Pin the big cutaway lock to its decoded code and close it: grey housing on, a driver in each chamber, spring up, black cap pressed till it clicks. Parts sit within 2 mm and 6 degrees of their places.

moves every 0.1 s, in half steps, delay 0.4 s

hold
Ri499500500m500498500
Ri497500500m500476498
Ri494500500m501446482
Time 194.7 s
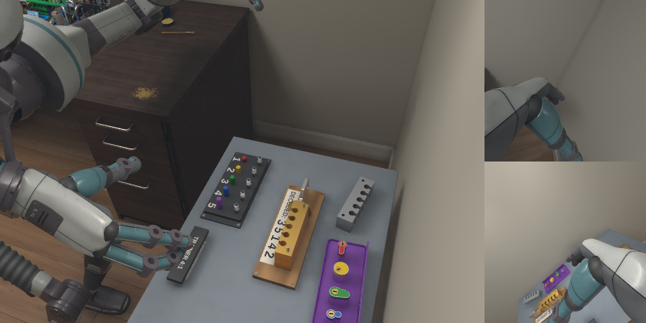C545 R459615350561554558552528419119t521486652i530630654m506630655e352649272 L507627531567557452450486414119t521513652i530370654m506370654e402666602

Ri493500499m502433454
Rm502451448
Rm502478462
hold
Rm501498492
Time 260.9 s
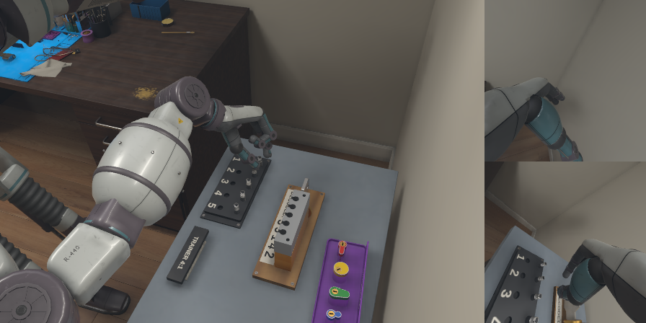C545 R497677436537589473571492570009t521537653i523579655m509554593e417642326 L507587531567557452450486414119t521514652i530370654m506370654e408635596

R499516536498536498500
R500532532498526498500e520520561
R498546528498514500500e509520541
R498546514498506500500e499520522
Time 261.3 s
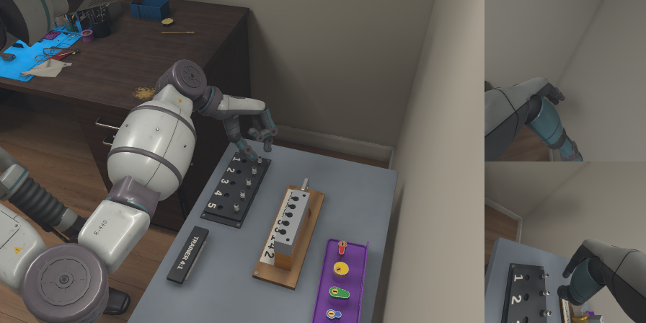C545 R497679443529589465587490548009t521537653i523579655m509554593e424648341 L507587531567557452450486414119t521513652i530370654m506370654e408635596

R499538506e495518507
R500524500
hold
hold
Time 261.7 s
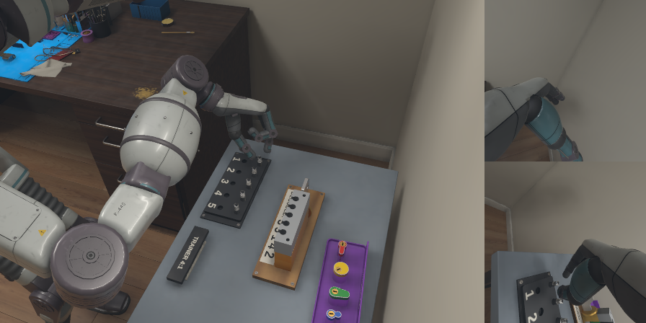C545 R497687449525589461593490536009t521537653i523579655m509554593e426653351 L507587531567557452450486414119t521513652i530370654m506370654e408635596

hold
hold
R498502498t500502500i500499500
Rt500505500i501495500
Rt500505500
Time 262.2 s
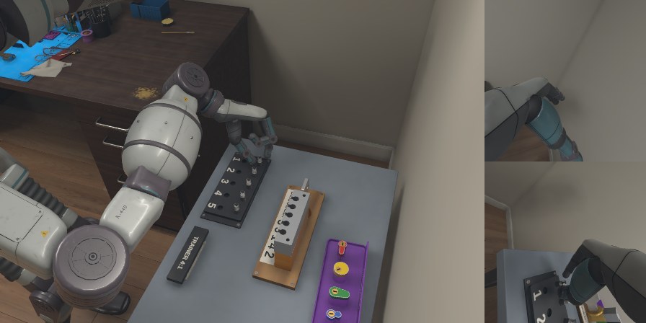C545 R497690449525588461593490536009t521537653i523579655m509554593e425654351 L507587531567557452450486414119t521513652i530370654m506370654e408635596

Rt500505500i501495500
Rt500504500i500495500
Rt500504500i500496500
Rt499504500i500495500
Rt500501499i500498499
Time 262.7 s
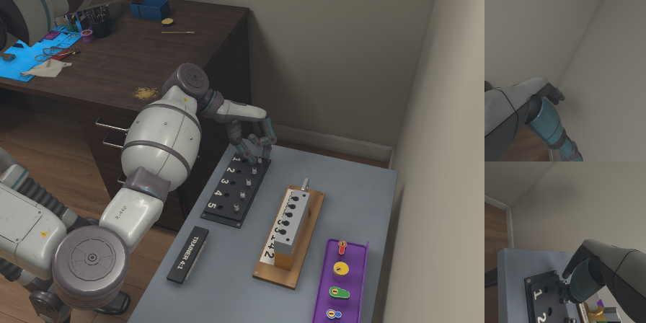C545 R496690449525589461593490536003t522542653i524575655m509554593e425654351 L507587531567557452450486414119t521513652i530370654m506370654e408635596

Rt501505498i501495498m500500498
R500498498t501508497i501492497m500499496
R500482498t501509497i501492497
R500460498m500500496
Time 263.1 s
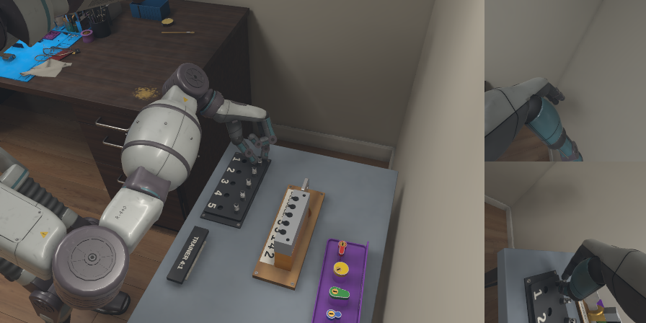C545 R496690449525588461593490536000t521544654i524572656m509554593e425654351 L507587531567557452450486414119t521513652i530370654m506370654e408635596

R501434496m500500496
R504420488i501492498m500500496e515458490
R511424459m500500496e504456466
R522442426e488464442
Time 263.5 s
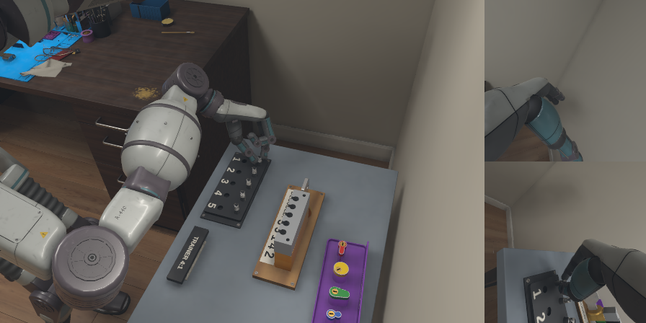C545 R496689448525589461593490536000t521545653i524571655m509554590e425654350 L507587531567557452450486414119t521513652i530370654m506370654e408635596

R529458403m500500496e475472426
R530464397e472474424
R529468399m500500496e468474425
R529466401e465474431
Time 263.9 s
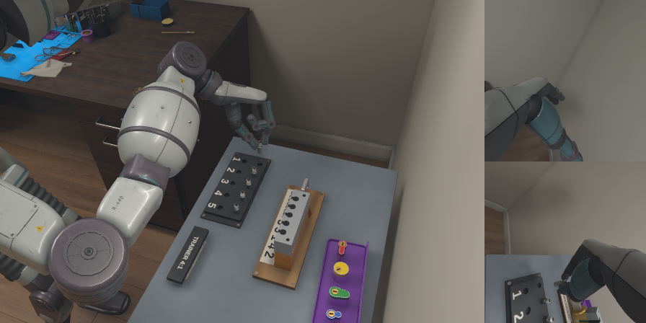C545 R497674445525588461593489536000t521545652i524571655m509554585e427646347 L507587531567557452450486414119t521513652i530370654m506370654e408635596

R529466405t502508498m500501498e464474435
R528472409e465478441
R529484421e472486454
R530498437e476494467
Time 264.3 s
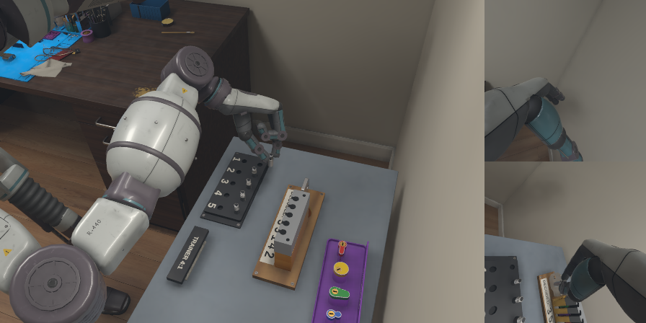C545 R503666424525589461593490536000t521545652i524571655m509554581e422641332 L507587530566557452450486414119t521513652i530370654m506370654e408635596

R525516461e486502484
R521520481
R511518495
R504506501
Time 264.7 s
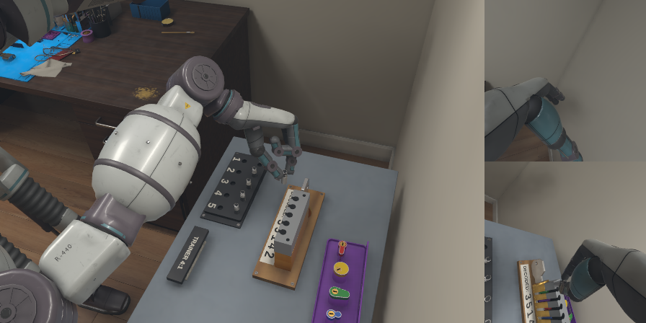C545 R510660404525589461593490536000t521545653i524571655m509555579e414636319 L507587531567557452450486414119t521513652i530370654m506370654e408635596

hold
hold
R500500500
hold
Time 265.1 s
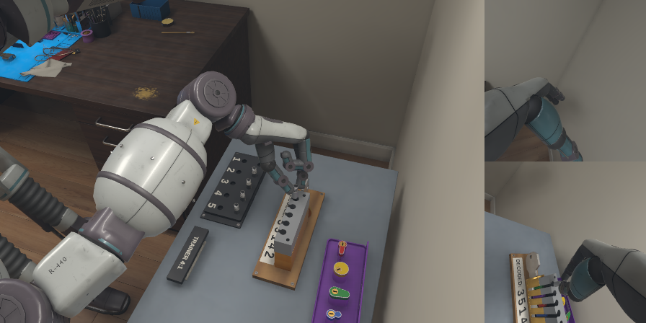C545 R514663400525589461593490536000t522545653i524571655m509555579e413637318 L507587531567557452450486414119t521513652i530370654m506370654e408635596

hold
R500502500500500498500
R500504502501500496500
R500508502
R500512500
R500518500
R500520500
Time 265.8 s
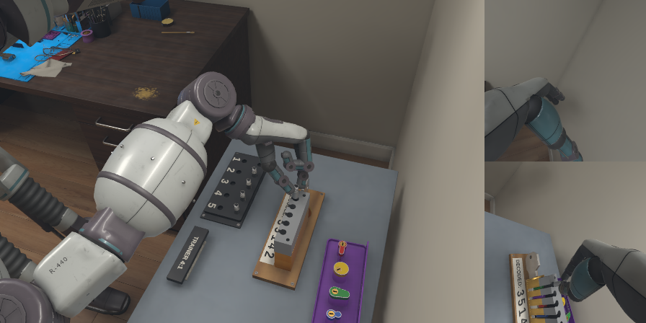C545 R514664400526588461593489536000t522545653i524571655m509555579e412638318 L507587531567557452450486414119t521513652i530370654m506370654e408635596

R500516500
R502512500
R500508500
R500504500
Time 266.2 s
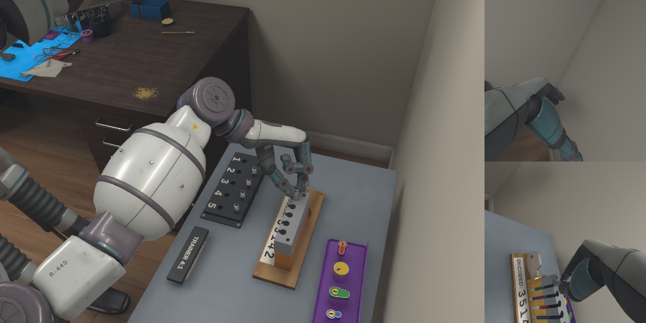C545 R514666400526588461593488536000t522545653i524571655m509555579e412639318 L507587531567557452450486414119t521513652i530370654m506370654e408635596

hold
hold
hold
Rt501504499i501496499
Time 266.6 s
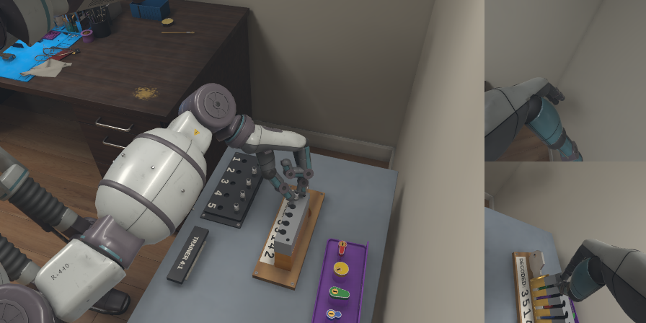C545 R514669400526588461593488536000t522545653i524571655m509555579e411641318 L507587531567557452450486414119t521513652i530370654m506370654e408635596

Rt500499500i500499500
Ri500501500
Rt500499500
Ri500501500
Rt501499500i500501500
Rt500495500i499506500m500500501
